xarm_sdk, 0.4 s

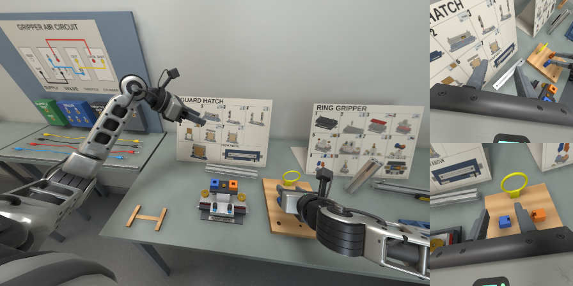R 463 -83 94, 77 22 -59, 27 -96 0, 48. L 511 254 260, 59 -55 -59, -68 -73 1, 50. Base. Head 22 38. Camera 120 33 495, 73 30 -61, 38 -92 0
right.set_servo_cartesian([463.2, -82.6, 94.4, 179.7, -53.5, 16.0])
right.set_gripper_position(374)
left.set_servo_cartesian([510.7, 254.3, 260.0, 179.2, -54.0, -42.3])
left.set_gripper_position(385)
base.move(0.0, 0.0, 0.0)
head.move(22.5, 37.7)

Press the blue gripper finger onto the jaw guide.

right.set_servo_cartesian([463.1, -82.6, 90.7, 179.7, -53.5, 16.0])
left.set_servo_cartesian([512.0, 254.8, 259.8, 180.2, -54.2, -42.7])
base.move(0.1, 0.1, 0.0)
